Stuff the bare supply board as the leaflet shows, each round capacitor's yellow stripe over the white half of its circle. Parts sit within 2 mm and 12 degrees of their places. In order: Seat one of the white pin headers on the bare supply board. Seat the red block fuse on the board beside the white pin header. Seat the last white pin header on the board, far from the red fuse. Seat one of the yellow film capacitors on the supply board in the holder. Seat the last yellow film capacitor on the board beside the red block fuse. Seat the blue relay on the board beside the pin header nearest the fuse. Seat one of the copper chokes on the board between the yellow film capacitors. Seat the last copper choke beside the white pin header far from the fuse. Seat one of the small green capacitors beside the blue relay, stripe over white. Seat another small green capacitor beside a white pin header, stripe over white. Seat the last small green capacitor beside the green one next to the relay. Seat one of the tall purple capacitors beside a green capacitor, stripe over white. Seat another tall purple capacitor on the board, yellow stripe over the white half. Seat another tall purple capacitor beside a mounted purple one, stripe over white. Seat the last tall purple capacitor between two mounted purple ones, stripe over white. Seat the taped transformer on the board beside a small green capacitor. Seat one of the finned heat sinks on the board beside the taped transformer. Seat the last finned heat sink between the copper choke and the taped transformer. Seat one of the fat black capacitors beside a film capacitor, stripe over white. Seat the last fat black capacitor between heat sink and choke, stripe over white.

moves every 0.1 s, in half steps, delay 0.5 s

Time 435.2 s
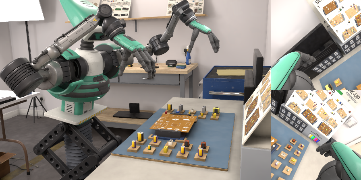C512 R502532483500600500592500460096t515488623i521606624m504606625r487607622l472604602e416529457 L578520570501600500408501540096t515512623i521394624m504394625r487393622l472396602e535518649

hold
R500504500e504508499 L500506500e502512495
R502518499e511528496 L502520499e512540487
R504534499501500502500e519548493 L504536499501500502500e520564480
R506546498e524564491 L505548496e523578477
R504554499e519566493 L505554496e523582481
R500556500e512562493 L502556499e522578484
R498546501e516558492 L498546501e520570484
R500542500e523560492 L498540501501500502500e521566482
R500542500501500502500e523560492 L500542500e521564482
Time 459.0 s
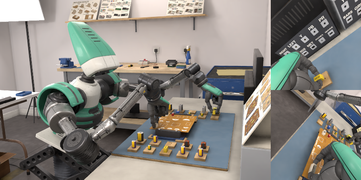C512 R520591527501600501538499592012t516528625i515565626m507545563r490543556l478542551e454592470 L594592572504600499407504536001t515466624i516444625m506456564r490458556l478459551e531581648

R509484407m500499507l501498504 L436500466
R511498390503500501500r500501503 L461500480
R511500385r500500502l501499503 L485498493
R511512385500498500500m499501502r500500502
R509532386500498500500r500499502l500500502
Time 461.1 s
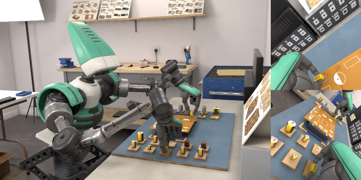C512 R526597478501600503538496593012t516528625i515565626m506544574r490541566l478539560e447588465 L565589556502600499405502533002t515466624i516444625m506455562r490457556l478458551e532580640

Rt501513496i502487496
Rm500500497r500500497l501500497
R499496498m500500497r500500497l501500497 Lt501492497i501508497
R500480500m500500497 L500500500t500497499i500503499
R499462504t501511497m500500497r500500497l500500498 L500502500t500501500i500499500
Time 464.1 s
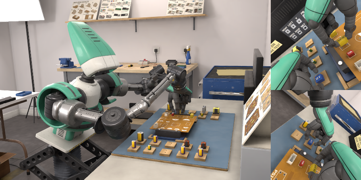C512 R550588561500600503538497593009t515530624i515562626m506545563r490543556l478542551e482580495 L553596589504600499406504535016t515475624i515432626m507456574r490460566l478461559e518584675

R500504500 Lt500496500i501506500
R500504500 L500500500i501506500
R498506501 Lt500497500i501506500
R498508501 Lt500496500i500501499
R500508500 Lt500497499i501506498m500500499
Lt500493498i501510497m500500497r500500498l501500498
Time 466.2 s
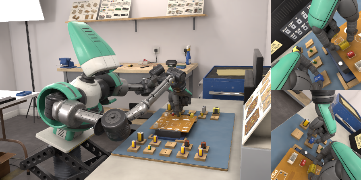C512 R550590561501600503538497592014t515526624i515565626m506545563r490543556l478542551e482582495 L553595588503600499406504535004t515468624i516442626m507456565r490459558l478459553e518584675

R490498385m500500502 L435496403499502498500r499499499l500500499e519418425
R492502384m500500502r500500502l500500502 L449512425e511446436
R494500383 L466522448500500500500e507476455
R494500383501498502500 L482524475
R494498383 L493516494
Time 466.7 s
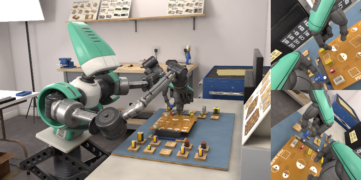C512 R549584543501600503538497592020t515523624i515571626m506543571r490541563l479539557e478578488 L542583571503600499406504535005t515468624i516442626m507455563r490458556l478458551e528575659

R492498390 L498508501
R494502402 L501502502
R495524421
R496544442
R497548469 L500500500
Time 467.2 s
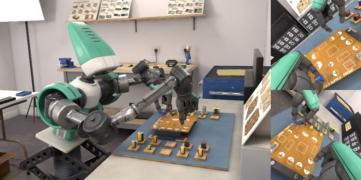C512 R547584511501600504538496593020t515523624i515571626m506543574r490540566l478539560e470578478 L532587556504600500407504535005t515468624i516442626m507455563r490457556l478458551e531563644

R499538492
R500528500
R500518500
R498510501
hold
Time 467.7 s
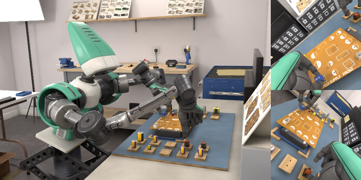C512 R546590489501600504538496593020t515523624i515571626m506543574r490540566l478539560e466577475 L532588556504600499407504536005t515468624i516442626m507455563r490457556l478458551e531564644

hold
R501498502
Rt500502500i500495499
R501500502t500505500i500493499 L502500499500496500500
R498502501i500494500 L504502499501494502500
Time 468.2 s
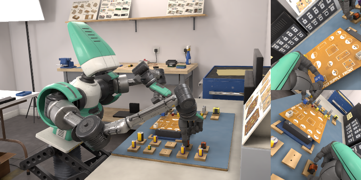C512 R546596488501600504538496593020t515523624i515571626m506543574r490540566l478539560e465581474 L532588556504600499407504536005t515468624i516442626m507455563r490457556l478458551e531564644

R498502501t500504500i500496500 L502502499
R500500500t500504500i500496500 L500504500
Rt500504500i500495500 L498506501
Rt500504500i500495500 L498506501
Rt500502499i500497499l501500499 L500506500
Rt501507498i501493497m500500498r500500498l501500498 L500506500
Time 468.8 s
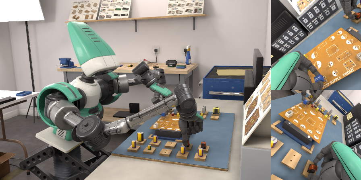C512 R546596489501600503538496593013t515526624i515566625m506543574r490540566l478539560e464581474 L533588556503600499406503533005t515468624i516442626m507455563r490457556l478458551e531564644

Rt501511497i502489496m500500497r500500497l501500497
Rm500500497
Rt501512497m500500497r500500497l501500497
Rt501511497m500500497r500500497
Rm500500497l500500498 L500500500t501491497i501508497
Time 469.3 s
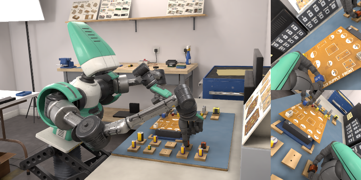C512 R546596489501600504538496593009t515529625i515563626m506543574r490540566l478539560e465581474 L533590556503600500406503533005t515468624i516442626m507455563r490457556l478458551e531564644

Rm500500497r500500497l500500498 L500502500t500497499i500503499
R498496501 L498504501t500501500i500499500
R498482501m500500497r500501497l500501498 Lt500502500i500499500
R499466504 L500498500t500502500i500498500
R504458522e510476505 L500486500t500502500i500498500
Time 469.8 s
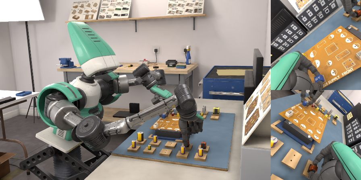C512 R546597489501600504538496593008t515530624i516562625m506544569r490540561l479539556e465582474 L533591556503600500406503533005t515468624i516442626m507455563r490457556l478458551e531565644

R508462544m500501498r500501499l500501499e511482507 L503474503500498500500t500504500i499494500m500500502r500501502l500501501
R511476571e515496512 L517464513500492500500t500503500i499494500m500499504r501503503e494466513
R514492591e517508517 L537464525500484500500t500501500m499500505r500502506l500501504e491460522
R516500603r499501499l500501499e521510522 L559474538500474500500t500499500m499502507r500501504l501501503e491478529
R517500611e527510526 L575492547500466500500r500500503l501501506e494492530
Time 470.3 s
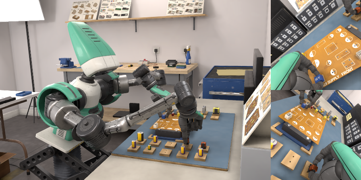C512 R546593489501600504538496593008t515530624i516562625m507544565r490541558l479540553e465580475 L533591556503600500406503533008t515471624i516440626m507455563r490457556l478458551e531565644

R518500615e531508531 L588498555499460498500m500501504r500499504e489484534
R518500615e532504535 L596498559499458498500m500500502r500500504l501501504e489486529
R518498613e534498541 L597496561499456498500m500500502l500500502e493496522
R518498613e535498545 L594500559501456497500m500500502r500500502e496502512
R518498606e532496546 L591500556501460497500l500500501
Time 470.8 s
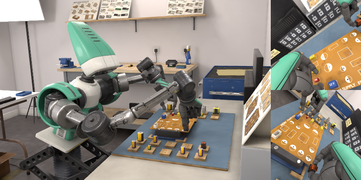C512 R549588509501600503538497593008t515530624i516562625m507545563r490542557l478541552e470579478 L540583561503600500402503522014t515473624i515434626m506456569r490460561l478460554e530559647

R515500594e529494545 L582500551499464498500
R511498577 L566498540499470498500
R508498557 L546500528502478499500
R504498528 L524500514
hold
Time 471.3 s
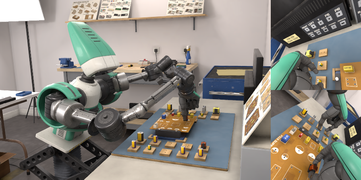C512 R554588540500600503537497593008t515530624i516562625m507545563r490542556l478542551e479579489 L566583577503600500402503482013t515473624i515433626m506457573r490460565l478461559e528557654

hold
L497498499499498498500
hold
L498500501500500500500
R500500500
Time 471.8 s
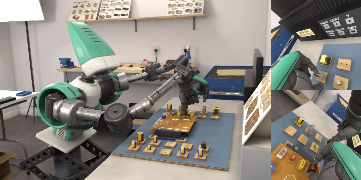C512 R557588559500600503538497593008t515530624i516562625m507545563r490542556l478542551e484578499 L581583587503600501409503460013t515473624i515433626m506457574r490460566l478461560e528557653

R499502503
R499504503498502501500
R500506500
R500506500 L500498500
R500508500
R498506501
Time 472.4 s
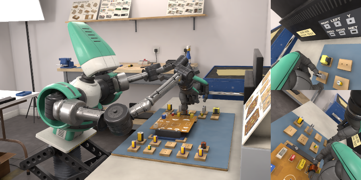C512 R557588558501600504538496593008t515530624i516562625m507545563r490542556l478542551e484578498 L581583587504600501409504459013t515473624i515433626m506457574r490460566l478461560e528557654

R498504501
hold
hold
hold
R500500500t501506499i501495499
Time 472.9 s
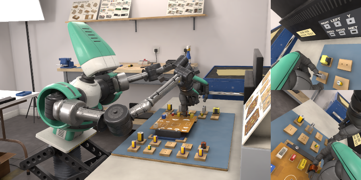C512 R557590559500600503538497592008t515530624i516562625m507545563r490542556l478542551e484579498 L581583587504600501409504459013t515473624i515433626m506457574r490460566l478461560e528557654

R500502500t500499500i500499500
Ri500501500
Rt500498500i500501500
R500488500t500498500i500502500
R499474496t500498500i500503500
R499464479500512500500t500498500i500504500m500500501
R500464460500524500500t500498500m500499505r500498503l500500503
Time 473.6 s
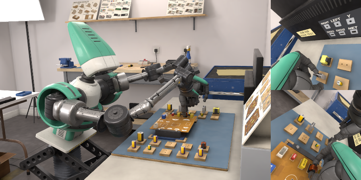C512 R557591559500600503538497592009t515529624i516563625m507545563r490542556l478542551e484579498 L581583587504600501409504459013t515473624i515433626m506457574r490460566l478461560e528557654

R502476435500538500500i499502500m500498507r500498506l501498505
R502492418500548500500m500499507r500499505l500499503
R502500406500556500500i499501500m500500506l501498504e456502437
R502500399500560500500r500500502l501499504
R501498397500562500500l501499503
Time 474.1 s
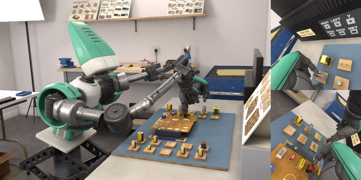C512 R557586557500600503542497591014t515526624i516566625m507545563r490542556l478542551e484577498 L581583587504600501409504459013t515473624i515433626m506457574r490460566l478461560e528557654

R501500397500562500500r500500502l500500502
R503498397498562501500m500500501r500500502
R503498397498562501500r500500502
R503498399498562501500r500500502
R503504399500562500500
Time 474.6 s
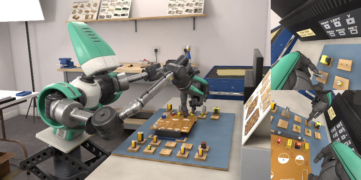C512 R558583534502600503578497563016t515525624i515569625m507543573r490540562l479539557e474577483 L581583587504600501409504459013t515473624i515433626m506457574r490460566l478461560e528557654

R501524404499558498500e473498480
R502546412497552499500
R502548431498542501500
R501540451498530501500
R499530473498516501500
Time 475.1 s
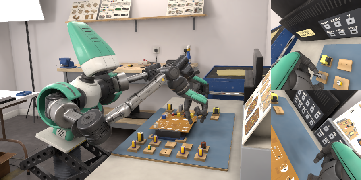C512 R559583506502600501600497508016t515525624i515569625m507543574r490540565l478539559e465576474 L581583587504600501409504459013t515473624i515433626m506457574r490460566l478461560e528557654

R499518492
R500508500
R499502503500500500500
R499500503
hold
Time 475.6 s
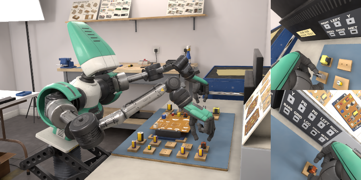C512 R560593484503600500594497465016t515525624i515569625m507543574r490540566l478539559e460578470 L581583587504600501409504459013t515473624i515433626m506457574r490460566l478461560e528557654

Rt500503500i500497500 L499504496
R501502502t500505500i500494500 L498526482
R503504503499500498500 L497550467
Rt500504500i500494500 L496552459
Rt500504500i501494500 L496540461
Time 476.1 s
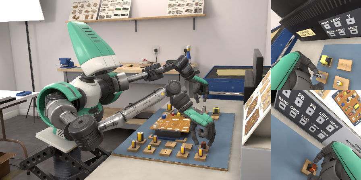C512 R560596483503600499593497463016t515525624i515569625m507543574r490540566l478539559e459579470 L581583587504600501409504459013t515473624i515433626m506457574r490460566l478461560e528557654

Rt500504500i501494500 L496526476
Rt500501500i500498500 L497518492
Rt501505499i501494498m500500499r500500499 L498510501
R500496500t501509497i502490496m500500497r500500497l501500498
R498482501t501511496i502488495
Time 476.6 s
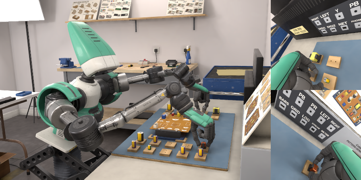C512 R560597484503600499593496463007t515530624i515562626m507543574r490540566l478539559e459580470 L581593580504600502409504459013t515473624i515433626m506457574r490460566l478461560e530560649

R497464503t501511496i502489496m500500497r500500497l501501497
R486448520t501512497i501489497m500500497r500500497
R473444542m500500497l501500498
R456464565m500500497r500500497l500500498e493486494
R443486583e491496493
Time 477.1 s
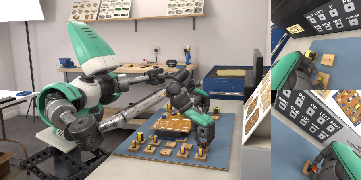C512 R560596484503600499593496463005t515531624i516560625m507543572r490540564l479539558e459580470 L581596578504600501409504459013t515473624i515433626m506457574r490460566l478461560e531562647

R436498594i502488496m500500497r500501497l500500498e494502496
R433500601e503502501
R428500607m500500497r500501498l500501498e511500507
R428500607e517494511
R435502601e517474511
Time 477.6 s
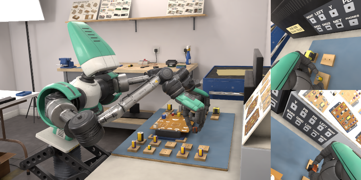C512 R551585497504600499593496463005t515532624i516560626m507543568r490540560l479540554e459576469 L581596578504600501409504459013t515473624i515433626m506457574r490460566l478461560e531562647

R439506590m500501498r500501499l500501499e514456510
R450510572e509450507
R464514554e504454505
R481510528r500501499e501474504
Re501492502
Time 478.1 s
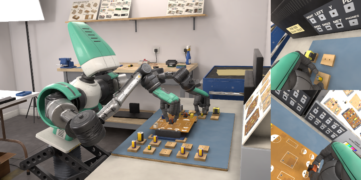C512 R534585522504600499593495463005t515532624i516560626m507544564r490541557l478541552e461575470 L581596578504600501409504459013t515473624i515433626m506457574r490460566l478461560e531562647

hold
hold
hold
hold
R500502500504500501500 L500502500t500496500i501507499
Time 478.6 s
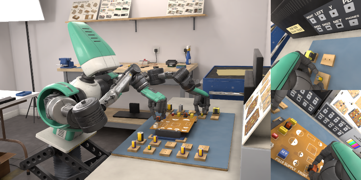C512 R524588536504600499593496462005t515532624i516560626m507545563r490542556l478542551e463565472 L581596578504600501409504459013t515473624i515433626m506457574r490460566l478461560e531562647

R500506500506500500500 L499504498
R500508500 Lt500496500
R500508500 L500500500t500496500i500504500
R498508501
R498508501 Lt500496500i500503500
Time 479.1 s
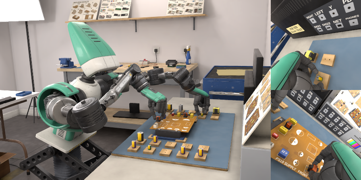C512 R525588536503600500593497463005t515532624i516560626m507545563r490543556l478542551e462565472 L581596578504600501409504459011t515472624i515435626m506457574r490460566l478461560e531562647

Lt500498500i500504500
Lt500498499i500503499
Lt501494498i501507498m500500498r500500498l500500498
Lt501489497i502510496m500500497r500500497l501500497
Lt501489497m500500497
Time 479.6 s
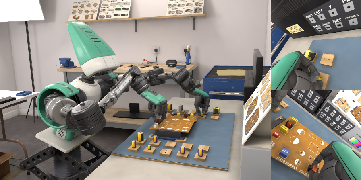C512 R525590536504600502593497462005t515532624i516560626m507545563r490543556l478542551e462567471 L581597578504600501409504459003t515467624i516441625m506457574r490460566l478461560e531563647

Lt501488497i502510497m500500497r500500497l501499497
R500500500t501506498i501494498 L498490501m500500497r500500497
R501502502t501500500i500499500 L500472500i501511496m500500497l501500498e497484499
Rt500499500i500501500 L495454498500508500500t501490497m500500497r500500497l500500498e497474497
R498500501t500499500i500502500 L487442494500518500500e494474507
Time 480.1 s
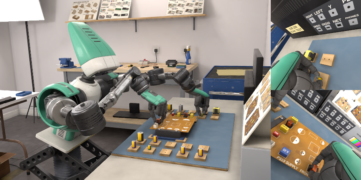C512 R525591536503600502593497462005t515532624i516560626m507545563r490543556l478542551e462567471 L581597578504600501409504459001t515466624i516444625m506457572r490460564l479461558e531563647

R498494501t500498500i500502500 L479442489500532500500m500500497r500499497l500500498
R500482500t500497500i500503500 L473448484500546500500
R496476489500506500500t500497500i500504500m500500501 L468464482500556500500m500500497r500499498l500499498
R492478471500518500500t500499500m500499505r500500503l501498502e489484493 L465484481500562500500
R487484447500530500500m500499504r500499504l500499503e471466485 L463496480501564502500e490510538
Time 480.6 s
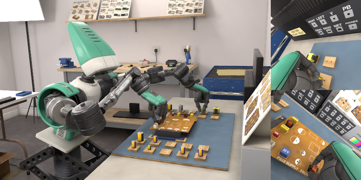C512 R525591536503600502593497462008t516530625i515561626m507545563r490543556l478542551e462567471 L580590577504600501407504463000t515465624i516443625m506456567r490460560l479460554e530560647

R482492428498542501500m499500506r500498507l501498505e454452479 L460500478499566503500i502510496m500499499r499499499l500499499e490510538
R477496413498550501500m499500504r500499504l500499503e443446478 L459498476498566501500e491514533
R474500401498556501500r500500504e440452481 L460500478498566501500e493514526
R475498396499560503500m500500502r500500502l500500502e444456486 L462500478500566500500e495508515
R473498397499560503500m500500502r500500502e448460491 L463502480500564500500e497516514
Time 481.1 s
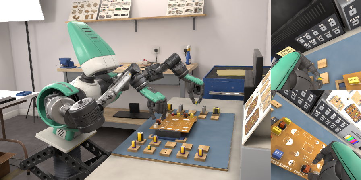C512 R524587532504600502589497454013t515527625i516566626m507544566r490542557l478541552e460564471 L572581572504600500401504511000t515465624i516443625m507456564r490459557l478459552e528558654

R474508401499558503500m500500502r500500502e454464496 L463500480498564501500e499518509
R476524406499554503500m500500502l500500502e463476497 L463500480499566503500
R479532420498546501500m500500502r500499501e475496494 L462498478499566503500
R484536438498536501500m500500502e486512492 L462500478500566500500
R490534461499522503500l501500501e496512495 L463502480500566500500
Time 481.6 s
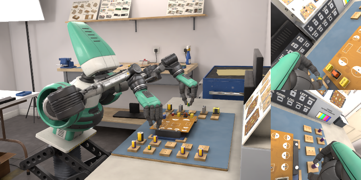C512 R517586503503600499551498414013t515527625i516566626m506543571r490541564l478540557e443550465 L560581565504600498430504571001t515465624i516443625m507455563r490458556l478459551e526561662

R496524484498510501500 L462500478500566500500
R499514498 L463500480500566500500
L462500478500566500500
L462500478499566503500
L462500478501566502500t502489497r500499499
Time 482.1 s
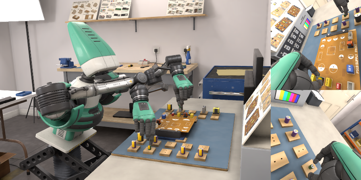C512 R512594485501600498516498401012t515527625i516566626m506543574r490540566l478540559e436548463 L551581560502600497478504598001t515465624i516443625m507455563r490458556l478459551e527565661

L462502478500566500500e510500439
L460506478500564500500
L462516478500562500500
L465530479500560500500
L470532483500550500500
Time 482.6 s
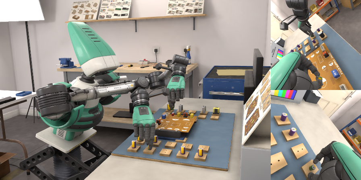C512 R512596484501600498514497401012t515527625i516566626m506543574r490540566l479539560e436549463 L541581554499600496540504592001t515465624i516443625m507455563r490458556l478459551e531569649

L476524487500538500500
L486514492499524498500
L493506498500512500500
L498500501
hold
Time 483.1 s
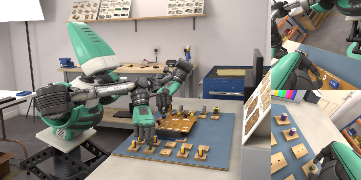C512 R512596484501600498514497401012t515527625i516566626m506543574r490540566l479539560e436549463 L531586548497600498584503554001t515465624i516443625m507455563r490457556l478458551e532571632

hold
hold
L500500500
hold
hold
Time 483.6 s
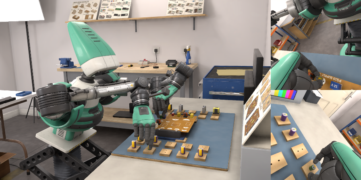C512 R512596484501600498514497401012t515527625i516566626m506543574r490540566l479539560e436549463 L528588546497600498591504540001t515465624i516443625m507455563r490457556l478458551e532572626

R502502499t500506500i500494500 L500502500499494496500
R502504499 L500506500497490492500e501494521
Ri500493500 L501506502498492494500
R500500500497500499500t499505500i500493500 L501506502
Rt500505500i501493500 L500508500
Rt500505500 L500508500
Rt500504499i501494498l500500499
Rt501508497i502490496m500500498r500500498l500500498
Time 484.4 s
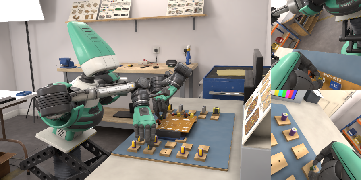C512 R512597484501600498514497401005t516532625i516561626m506543574r490540566l479539560e437549463 L528589546500600497590501545001t515465624i516443625m507455563r490457556l478458551e532572628

Rt501512495i502487494m500500497r500500497l500500497
Ri502487495m500500497
R500496500t502513496i502487496m500500497r500500497l501500497 Lt502492497i501507498
R500482500m500500497r500500497 L498502501t500497499i500503499
R499464503500498500500m500500497l501501498 Lt500501500i500499500
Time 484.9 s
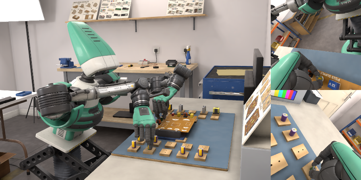C512 R512597483502600496514496401001t515534625i516557627m506543574r490540566l479539559e437549463 L529591546501600497589501545001t515465624i516443625m507455563r490457556l478458551e532573630

R501450508500488500500m500500497r500500497l500500498 L500502500t500501500i500499500
R504444511500474500500 L500498500t500502500i500498500
R506464517500460500500i501486495m500500497r500501497l500500498 L500488500t500502500i500498500
R508488523500448500500 L501474502500498500500t500505500i499494500m500500502r500501501l500501501
R510498526500440500500m500500497r499501498l500501498 L516466515500488500500t500505500i499494500m500501505r500501502
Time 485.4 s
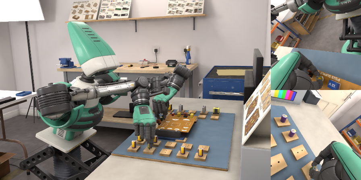C512 R512595483502600497514496401000t515535624i517556626m506543569r491540561l479540555e437549463 L528591546501600497589501545002t516466624i516442625m507455563r490457556l478458551e532573630

R508500529500436500500e464516490 L536464534500474500500m500501504r500500505l501502505
R509498531502436499500e463512492 L562476558501454502500m500501507r500501504l501501504
R509498531502434499500i502487495m500501499r500502499l500501499 L582492579501440502500r500501507
R511498530500434500500 L589498587499434503500m500500505l500500502e485502605
R510500528500434500500 L589504587499432503500r500501504e479502599
